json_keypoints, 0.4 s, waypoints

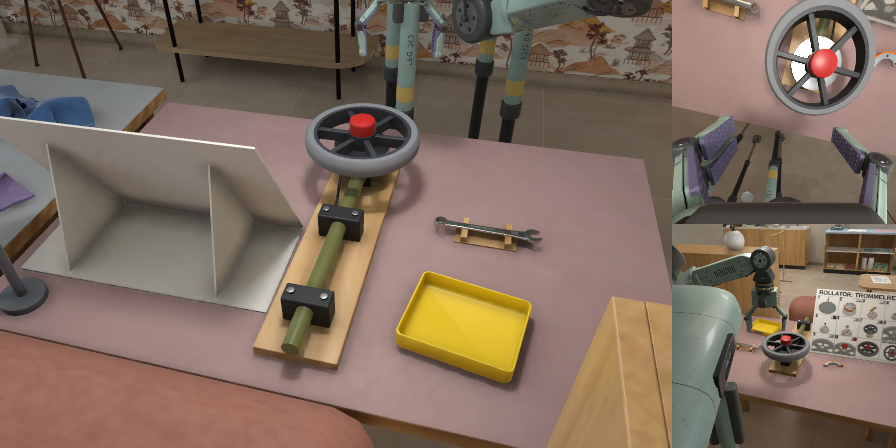R 484 -227 1028, 0 0 -100, -9 -100 0, 110. Base. Camera 1403 -389 1459, -75 4 -66, 7 100 -3
{"arm": {"points": [484.3, -227.2, 1148.1, 489.8, -162.3, 1028.2, 477.8, -291.7, 1028.1]}, "base": [0.0, 0.0, 0.000]}

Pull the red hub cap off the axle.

{"arm": {"points": [561.3, -299.3, 1112.3, 578.0, -254.9, 992.1, 544.9, -345.0, 992.5]}}
